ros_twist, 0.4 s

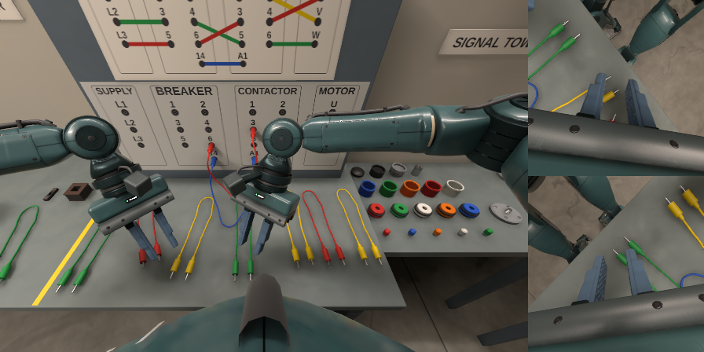R 318 25 116, -42 27 -86, 54 84 0, 26. L 302 186 130, -38 -33 -87, -65 76 0, 26. Base. Head 0 44. Camera 112 0 492, 72 0 -69, 0 -100 0

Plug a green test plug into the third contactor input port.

right_twist: {linear: {x: -0.029, y: 0.014, z: -0.105}, angular: {x: 0.00, y: 0.00, z: 1.23}}
right_gripper: {position: 0.026}
left_twist: {linear: {x: -0.020, y: -0.001, z: -0.069}, angular: {x: 0.00, y: 0.00, z: -1.12}}
left_gripper: {position: 0.026}
cmd_vel: {linear: {x: 0.000, y: 0.000}, angular: {z: 0.000}}
head: {pan: 0.00, tilt: 0.00}
